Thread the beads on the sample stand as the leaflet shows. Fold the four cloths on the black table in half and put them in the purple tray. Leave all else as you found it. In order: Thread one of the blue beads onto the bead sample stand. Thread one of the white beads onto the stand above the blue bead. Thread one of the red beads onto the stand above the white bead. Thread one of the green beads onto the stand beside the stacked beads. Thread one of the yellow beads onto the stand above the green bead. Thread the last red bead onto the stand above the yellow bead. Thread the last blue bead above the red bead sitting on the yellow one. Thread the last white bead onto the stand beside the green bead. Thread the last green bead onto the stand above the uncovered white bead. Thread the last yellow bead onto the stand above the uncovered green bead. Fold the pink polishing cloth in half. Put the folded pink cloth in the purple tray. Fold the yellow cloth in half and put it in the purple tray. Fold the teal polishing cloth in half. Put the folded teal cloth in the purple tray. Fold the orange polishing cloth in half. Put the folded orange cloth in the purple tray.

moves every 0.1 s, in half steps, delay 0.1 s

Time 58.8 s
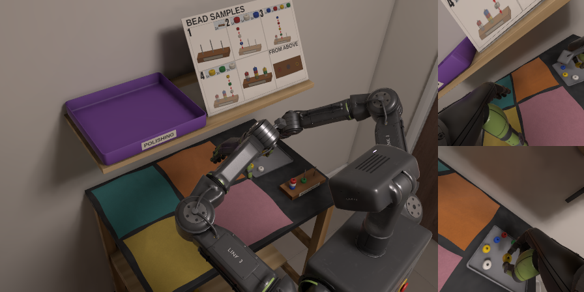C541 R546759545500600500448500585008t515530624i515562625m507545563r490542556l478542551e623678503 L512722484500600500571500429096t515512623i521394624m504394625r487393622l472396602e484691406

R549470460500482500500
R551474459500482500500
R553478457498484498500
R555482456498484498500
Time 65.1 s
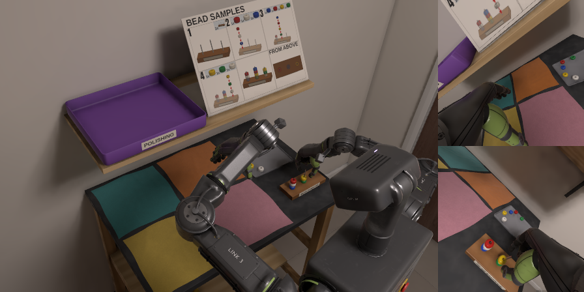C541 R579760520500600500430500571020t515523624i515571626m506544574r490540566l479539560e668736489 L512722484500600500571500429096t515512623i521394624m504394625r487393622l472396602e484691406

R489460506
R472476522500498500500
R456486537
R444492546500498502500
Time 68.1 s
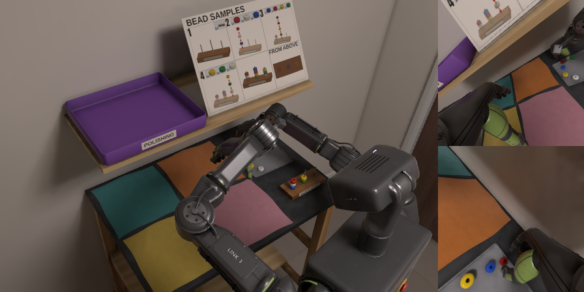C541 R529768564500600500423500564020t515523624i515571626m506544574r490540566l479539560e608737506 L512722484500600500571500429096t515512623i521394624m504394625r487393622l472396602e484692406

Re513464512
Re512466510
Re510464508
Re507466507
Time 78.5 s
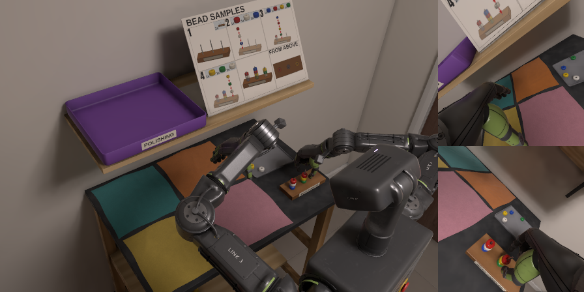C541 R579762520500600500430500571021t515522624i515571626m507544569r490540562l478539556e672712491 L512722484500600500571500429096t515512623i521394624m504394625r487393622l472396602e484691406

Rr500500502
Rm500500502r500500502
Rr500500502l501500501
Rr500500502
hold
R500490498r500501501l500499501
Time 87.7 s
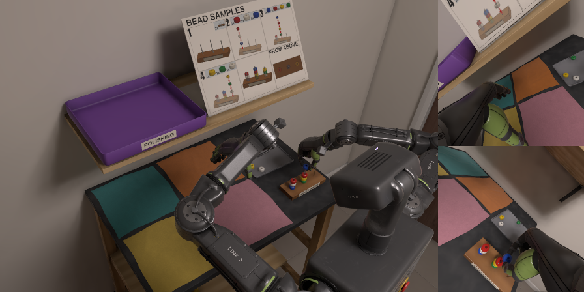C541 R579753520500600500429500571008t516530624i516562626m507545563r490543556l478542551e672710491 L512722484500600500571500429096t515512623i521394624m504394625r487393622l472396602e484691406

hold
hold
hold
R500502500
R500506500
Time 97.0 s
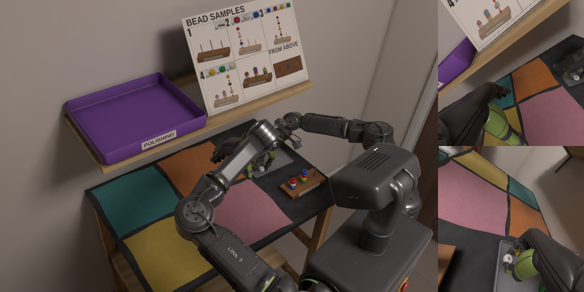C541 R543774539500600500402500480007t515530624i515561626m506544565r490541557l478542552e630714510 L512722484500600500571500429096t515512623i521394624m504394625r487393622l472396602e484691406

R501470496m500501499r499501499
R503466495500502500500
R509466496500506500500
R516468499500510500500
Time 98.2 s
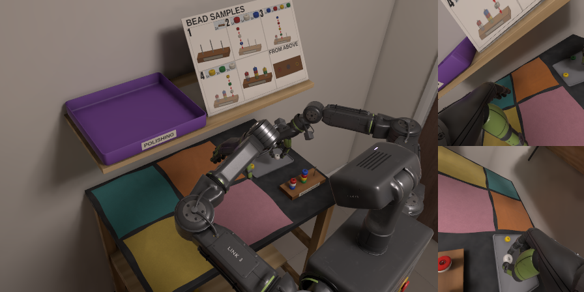C541 R558759540500600500401500515008t515530624i515561626m506545563r490542556l478542551e649707505 L512722484500600500571500429096t515512623i521394624m504394625r487393622l472396602e484691406

R550486496500536498500
R548488495500534498500
R547490493500532500500
R545492491500530500500
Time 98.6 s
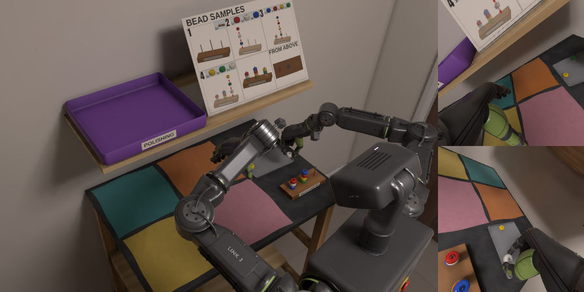C541 R568756540500600500409500541008t515530624i515561626m506545563r490542556l478542551e659707500 L512722484500600500571500429096t515512623i521394624m504394625r487393622l472396602e484691406

R544494485500528498500
R541494480500524498500
R542496473500520500500
R543500469500518500500
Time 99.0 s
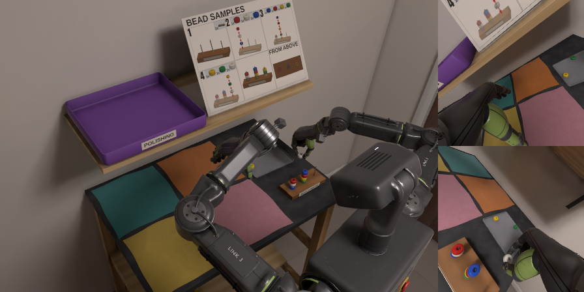C541 R579755536500600500421500561008t515530624i515561626m506545563r490542556l478542551e670710492 L512722484500600500571500429096t515512623i521394624m504394625r487393622l472396602e484691406

R544502467500516498500
R540502466500514498500
R531502471500510500500
R521502482500506500500
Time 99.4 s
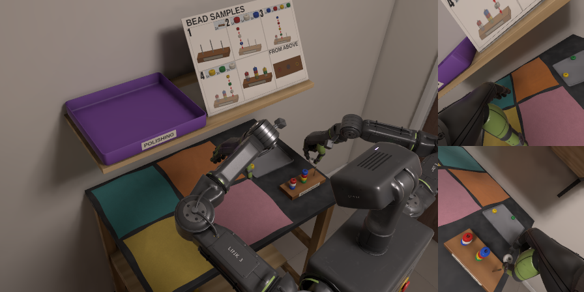C541 R588756530500600500428500569008t515530624i515561626m506545563r490542556l478542551e676712487 L512722484500600500571500429096t515512623i521394624m504394625r487393622l472396602e484691406

R508500490
hold
hold
Rt502513496r500501499
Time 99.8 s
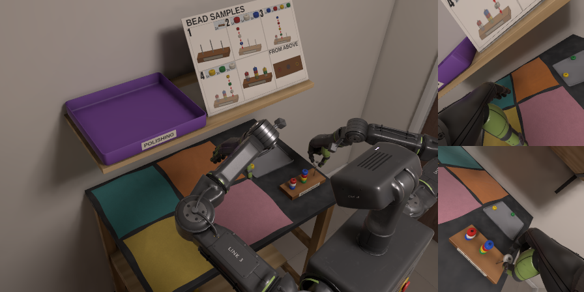C541 R590757528500600500430500571008t515530624i515561626m506545563r490542556l478542551e679713484 L512722484500600500571500429096t515512623i521394624m504394625r487393622l472396602e484691406

hold
hold
R501500496
R501506494
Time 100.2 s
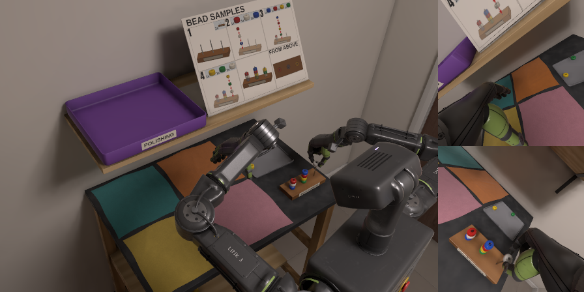C541 R590757528500600500430500571008t516530624i515562626m506545563r490543556l478542551e679713484 L512722484500600500571500429096t515512623i521394624m504394625r487393622l472396602e484691406

R499508494
R499508496
R500508498
R502508498
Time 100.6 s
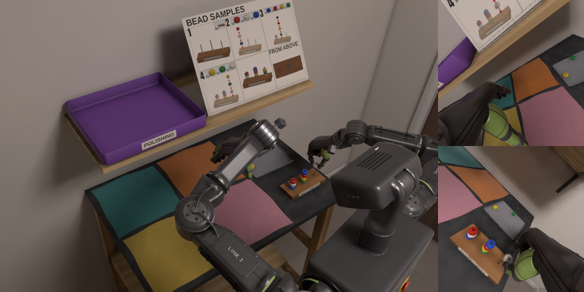C541 R590758528500600500430500571007t516530624i515562626m506545563r490543556l478542551e679713484 L512722484500600500571500429096t515512623i521394624m504394625r487393622l472396602e484691406

R502510498
R499512496
R499512496
R500512498
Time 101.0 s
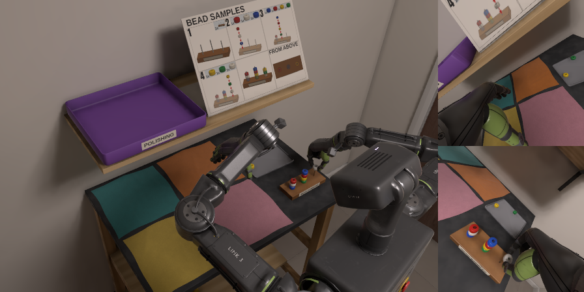C541 R590761528500600500430500571008t516530624i515562626m506545563r490543556l478542551e679713484 L512722484500600500571500429096t515512623i521394624m504394625r487393622l472396602e484691406

R500514498
R500514498
R499512496
R500508498
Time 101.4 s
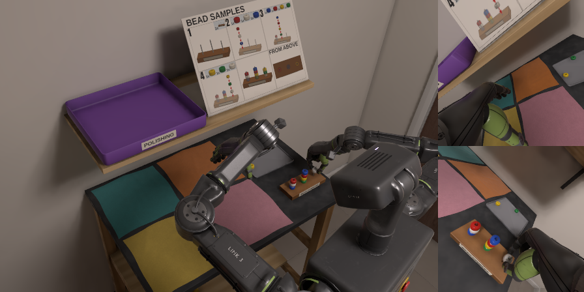C541 R590765528500600500430500571008t516530624i515562626m506545563r490543556l478542551e679713484 L512722484500600500571500429096t515512623i521394624m504394625r487393622l472396602e484691406

R502504498
hold
hold
hold
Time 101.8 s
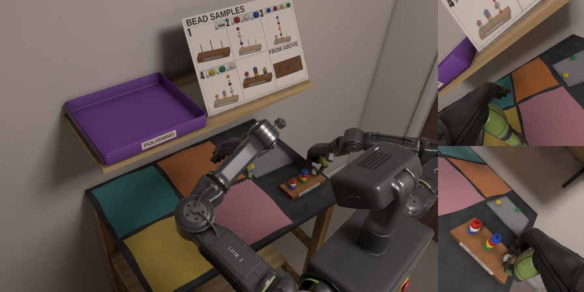C541 R590767528500600500430500571008t516530624i515562626m506545563r490543556l478542551e679713484 L512722484500600500571500429096t515512623i521394624m504394625r487393622l472396602e484691406

Rt500506499i501493499
Rt500499500i500499500
Rt500498500i500502500
Rt500496500i500504500
Rt500493500i500509499m500500502r500499502l500499501
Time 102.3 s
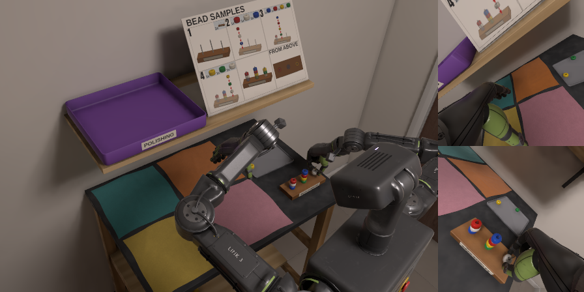C541 R590767528500600500430500571010t516528625i515563626m506545563r490543556l478542551e679713484 L512722484500600500571500429096t515512623i521394624m504394625r487393622l472396602e484691406

Rm500499505r501497503l501498505
Rt500497500m500499504r500498506l500499503
Ri500501500m500499507r500499504l501499506
Rm500500506
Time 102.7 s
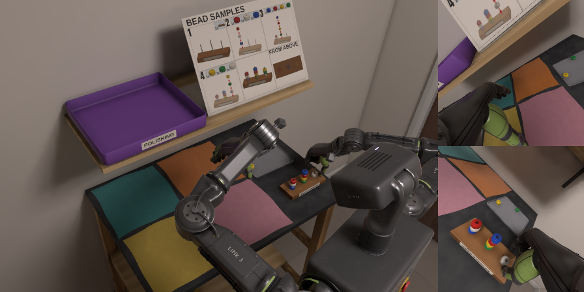C541 R590766528500600500430500571020t516522624i515571625m506544567r490540559l478540554e679713484 L512722484500600500571500429096t515512623i521394624m504394625r487393622l472396602e484691406

Rt499500500m500500506r500500502l501499504
Rm500500502r500500502
Rm500500502r500500502
Rr500500502
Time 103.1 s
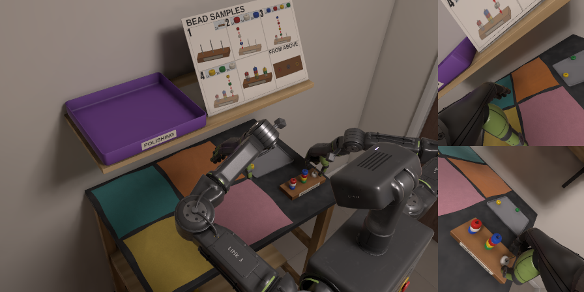C541 R590766528500600500430500571019t515523624i515571625m506543574r490540564l479539559e679713484 L512722484500600500571500429096t515512623i521394624m504394625r487393622l472396602e484691406

Rr500500502
Rr500500502
R500490498
R500478498
R499464496
R499452496
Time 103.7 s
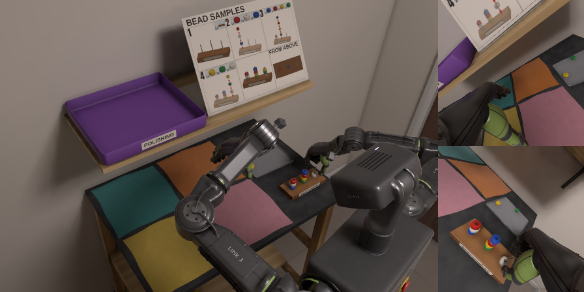C541 R590765528500600500430500571019t515523624i515571625m506543574r490540566l479539559e679712484 L512722484500600500571500429096t515512623i521394624m504394625r487393622l472396602e484691406

R491456504
R477472517
R461484530
R447492541
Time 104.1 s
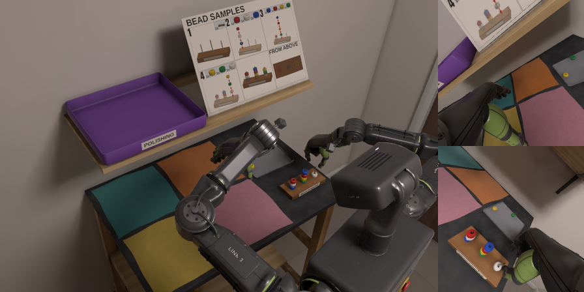C541 R588757529500600500430500571019t515523624i515571625m506543574r490540566l479539559e677712486 L512722484500600500571500429096t515512623i521394624m504394625r487393622l472396602e484691406

R442496544
R445498542e445484540
R451500538e449482533
R453500538e449484531
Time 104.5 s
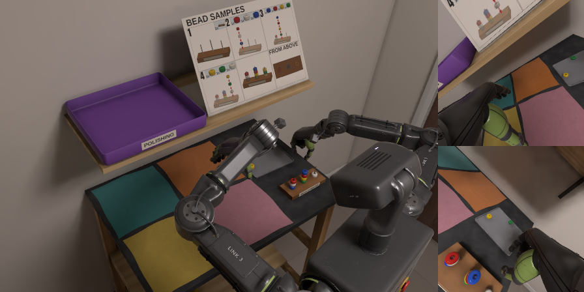C541 R576756539500600499430501571019t515523624i515571625m506543574r490540566l479539559e665709496 L512722484500600500571500429096t515512623i521394624m504394625r487393622l472396602e484691406

R453504538
R450506536
R450508536
R451510538
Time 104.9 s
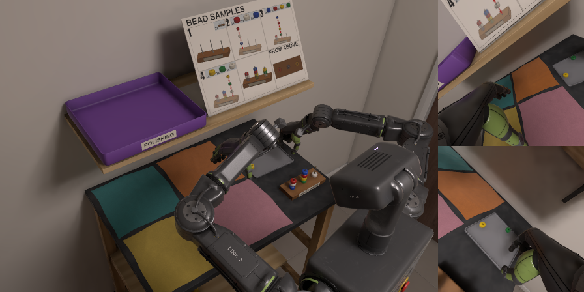C541 R566757548500600500430501571019t515523624i515571625m506543574r490540566l479539559e653706503 L512722484500600500571500429096t515512623i521394624m504394625r487393622l472396602e484691406

R451512538
R452514536
R452516536
R452520536e434502515
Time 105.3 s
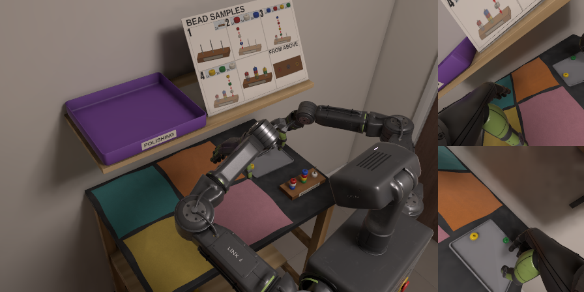C541 R555761557500600500430501571019t515523624i515571625m506543574r490540566l479539559e640706508 L512722484500600500571500429096t515512623i521394624m504394625r487393622l472396602e484691406

R452522536
R456522533
R464518525
R477512517
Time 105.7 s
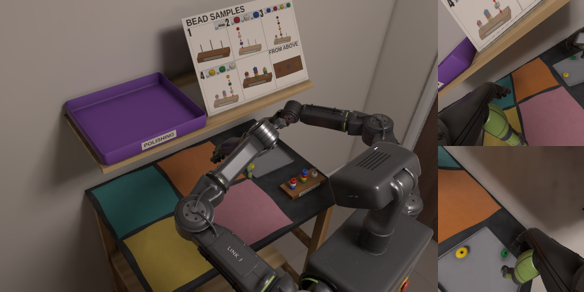C541 R544766566500600500430501571019t515523624i515571625m506543574r490540566l479539559e626707510 L512722484500600500571500429096t515512623i521394624m504394625r487393622l472396602e484691406

R487506509
hold
R500496498
hold
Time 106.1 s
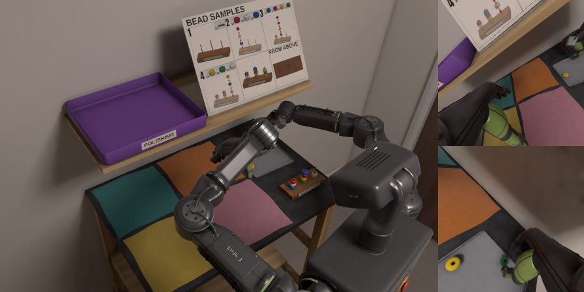C541 R541768569500600500430500571019t515523624i515571625m506543574r490540566l479539559e621709511 L512722484500600500571500429096t515512623i521394624m504394625r487393622l472396602e484691406

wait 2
R502500500
R504504501
R504508501
R504510501
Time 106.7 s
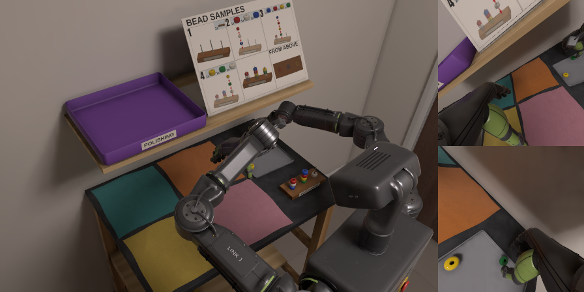C541 R541769569500600500430500571019t515523624i515571625m506543574r490540566l479539559e621710511 L512722484500600500571500429096t515512623i521394624m504394625r487393622l472396602e484691406

R504512499
R501512496
R499508496
R500506498
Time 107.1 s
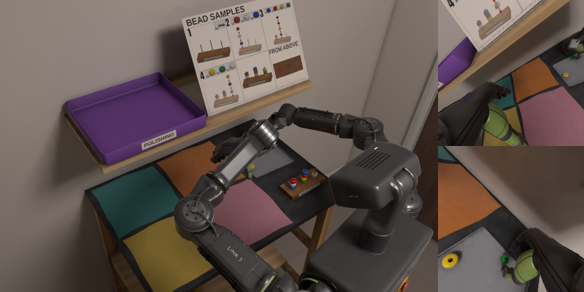C541 R542772570500600500430500571019t515523624i515571625m506543574r490540566l479539559e621711511 L512722484500600500571500429096t515512623i521394624m504394625r487393622l472396602e484691406

R500504498
hold
R501498496
Rt500505500i500495500
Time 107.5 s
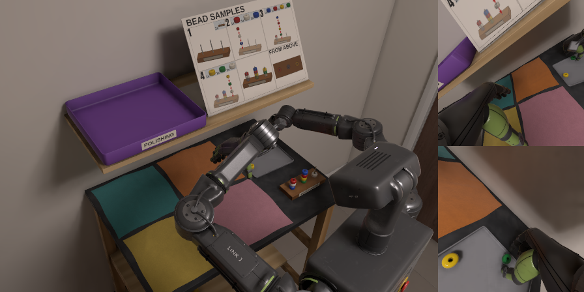C541 R542774570500600500430500571019t515523624i515571625m506543574r490540566l479539559e621712511 L512722484500600500571500429096t515512623i521394624m504394625r487393622l472396602e484691406

hold
Rt500505500i500495500
R500498498t500505500i500495500
Rt500504500i500495500
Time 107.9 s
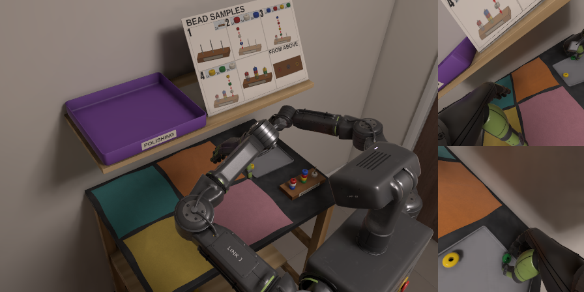C541 R542774570500600500430500571013t515527624i515567625m506543574r490540566l479539559e621712511 L512722484500600500571500429096t515512623i521394624m504394625r487393622l472396602e484691406

Rt500504500i500495500
Rt500505500i500500499
Rt500502499i500496499
Rt500506498i501491498m500500498r500500499l500500499
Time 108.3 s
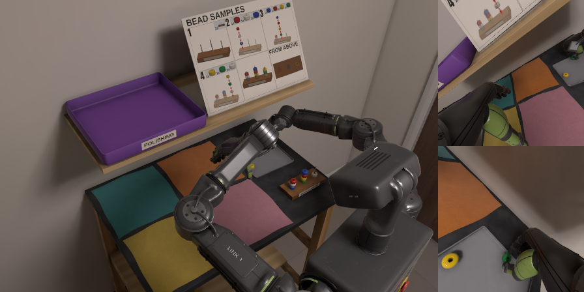C541 R542774570500600500430500571008t515531625i515565626m506543575r490540566l479539559e621712511 L512722484500600500571500429096t515512623i521394624m504394625r487393622l472396602e484691406

Rt501509497i502486497m500500497r500500497l500500497
Rt501510497i502486496m500500497
Rt501511497i502486496m500500497r500500497
Rt501510497i502487496m500500497r500500497l501501498
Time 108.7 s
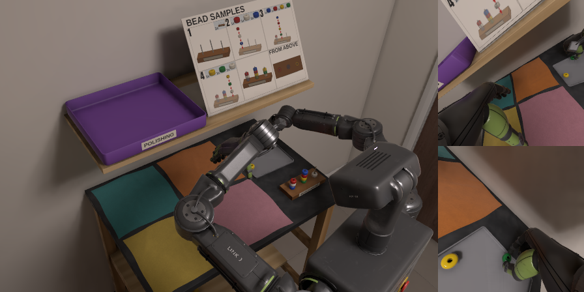C541 R542774570500600500430500571006t515532624i515563626m507543572r490540563l479539557e621712511 L512722484500600500571500429096t515512623i521394624m504394625r487393622l472396602e484691406

Rm500500497l501501498
Rm500500497r500500497l501501498
Rm500500497r500500497l500500498
hold
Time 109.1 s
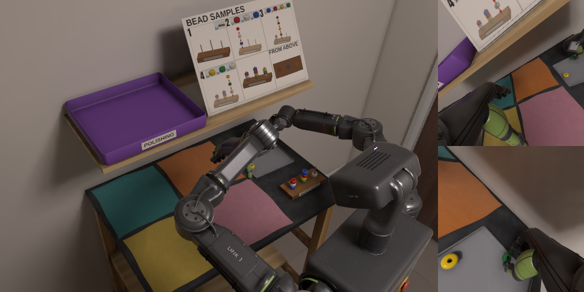C541 R542774570500600500430500571006t515532624i515563626m507544568r490540560l479540554e621712511 L512722484500600500571500429096t515512623i521394624m504394625r487393622l472396602e484691406

R501496496m500500497r500501498l500500498
R501486496
R501476496
R501466496m500501498r499501499l500501499
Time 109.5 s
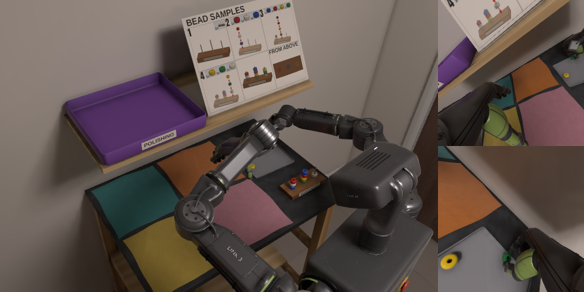C541 R542772570500600500430500571006t515532624i515563626m507544565r490541558l479540552e621711511 L512722484500600500571500429096t515512623i521394624m504394625r487393622l472396602e484691406

R505462493
R511464485
R520468480t500511497r500501499l500501499e530480496
R529470472
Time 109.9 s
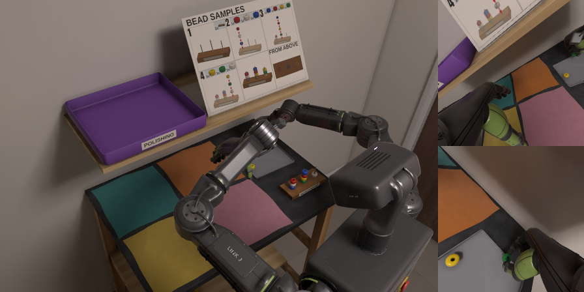C541 R544765568500600500430500571007t515532624i515563626m507545563r490541557l478541551e624709511 L512722484500600500571500429096t515512623i521394624m504394625r487393622l472396602e484691406

R536472464
R543474459
R548476456
R552478453
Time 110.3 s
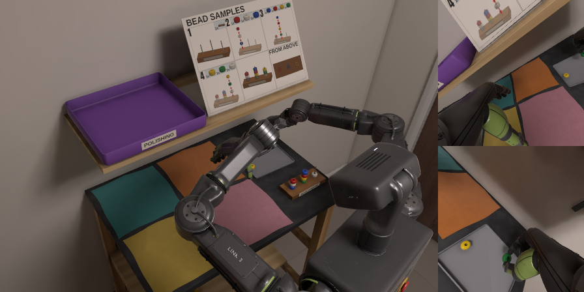C541 R552760560500600501430500571007t515532624i515563626m507545563r490542556l478542551e635706509 L512722484500600500571500429096t515512623i521394624m504394625r487393622l472396602e484691406

R555480448
R557484448
R559486447
R557488448e563502469
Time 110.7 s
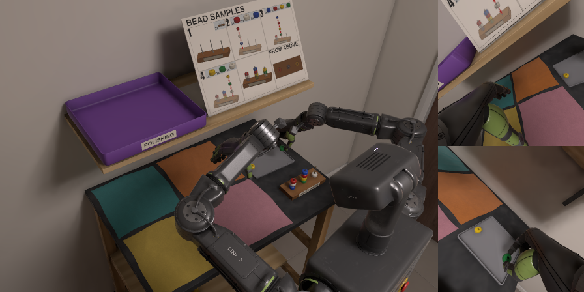C541 R564757549500600501430499571007t515532624i515563626m507545563r490542556l478542551e651706504 L512722484500600500571500429096t515512623i521394624m504394625r487393622l472396602e484691406

R557490448
R553492451
R552496455
R551498457
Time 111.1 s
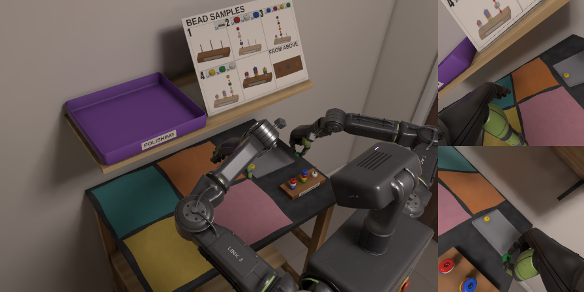C541 R577755539500600501430499571007t515532624i515563626m507545563r490542556l478542551e664708497 L512722484500600500571500429096t515512623i521394624m504394625r487393622l472396602e484691406

R549498460
R546500464
R540504467
R530502476
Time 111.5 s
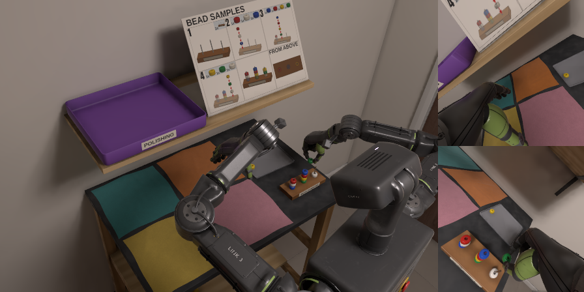C541 R587756531500600500430500571007t515532624i515563626m507545563r490542556l478542551e675711488 L512722484500600500571500429096t515512623i521394624m504394625r487393622l472396602e484691406

R519500484
R510500490
R503498495
hold
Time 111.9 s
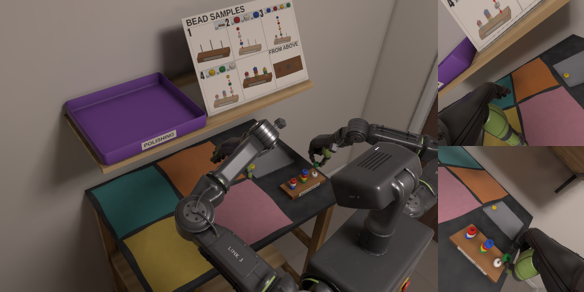C541 R591757528500600500430500571007t515532624i515563626m507545563r490542556l478542551e679713483 L512722484500600500571500429096t515512623i521394624m504394625r487393622l472396602e484691406

hold
hold
R500502498
R499506496
R499508496
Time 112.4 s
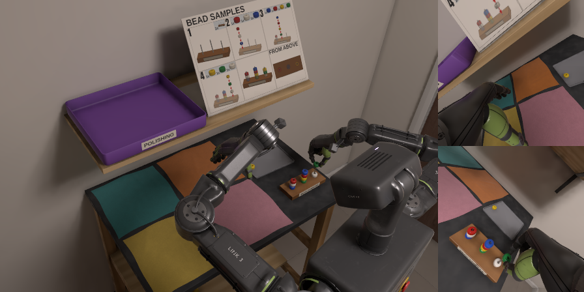C541 R591757528500600500430500571007t515532624i515563626m507545563r490542556l478542551e679713483 L512722484500600500571500429096t515512623i521394624m504394625r487393622l472396602e484691406

R500508498
R500508498
R499508496
R499510496
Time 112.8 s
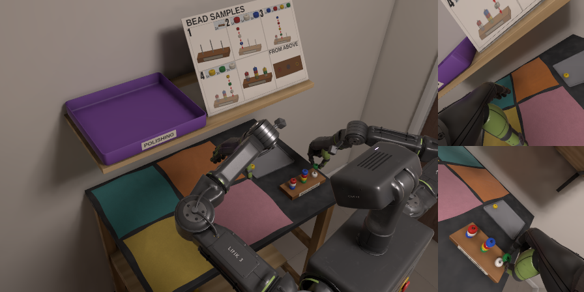C541 R591759528500600500430500571007t515532624i515563626m507545563r490542556l478542551e679713483 L512722484500600500571500429096t515512623i521394624m504394625r487393622l472396602e484691406

R502512498
R502512498
R500512498t502511497r500501500
R500512498
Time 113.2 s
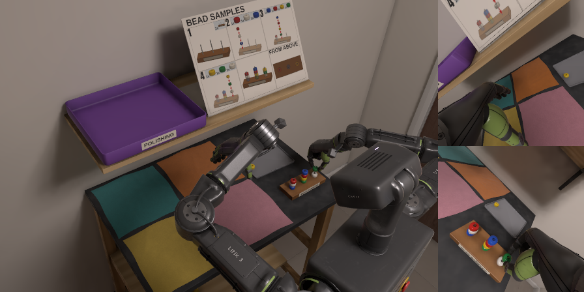C541 R591763528500600500430500571007t515532624i515563626m507545563r490542556l478542551e679713483 L512722484500600500571500429096t515512623i521394624m504394625r487393622l472396602e484691406

R500510498
R499508496
R499506496
hold
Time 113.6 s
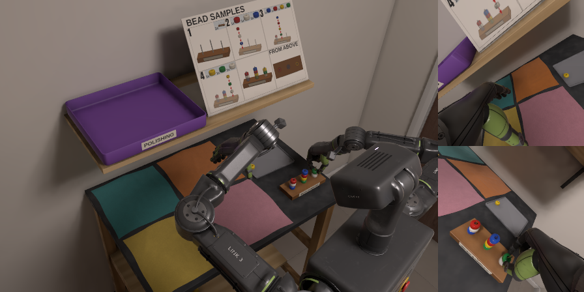C541 R591765528500600500430500571007t516532624i515563626m507545563r490543556l478542551e679713483 L512722484500600500571500429096t515512623i521394624m504394625r487393622l472396602e484691406

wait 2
Rt500505499i501494499
Rt499500500i500499500
Rt500498500i500502500
Rt500496500i500504500
